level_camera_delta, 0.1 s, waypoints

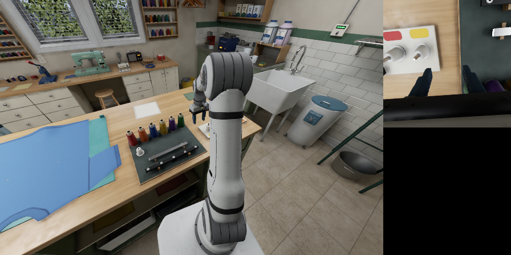R 46 512 616, 0 100 0, -86 0 -51, 55. Base. Camera 1531, 0 68 73, 100 0 0

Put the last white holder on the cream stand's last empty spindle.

R408507455499500502500 B501500500
